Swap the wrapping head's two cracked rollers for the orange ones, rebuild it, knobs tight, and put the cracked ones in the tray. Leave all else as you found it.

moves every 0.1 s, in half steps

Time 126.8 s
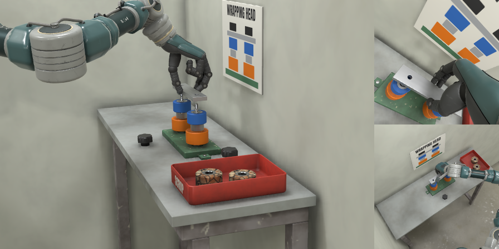C515 R499578620503600500595497530029t515523624i523567625m507567625r490542556l478542551e439543538

R497506499502500499500
R497512499
R496514499
R496510501
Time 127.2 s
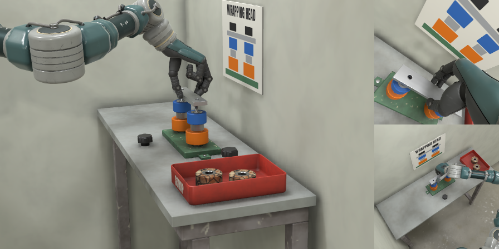C515 R499581620503600501595497530029t515523624i523567625m507567625r490542556l478542551e438543537

R496506501
hold
R498498501
hold
R498498501
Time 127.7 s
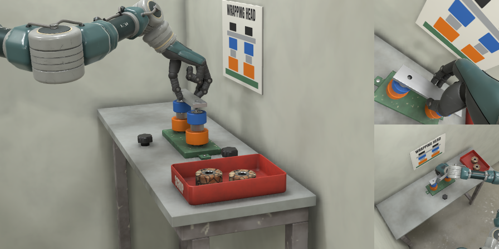C515 R499582620503600501595497530029t515523624i523566625m507567625r490542556l478542551e438543537

R498510501
R498522501t501517496i500492498m499492498
R498520501t500506499i500497499m500497499
R498508501t500499500i500501500m500501500
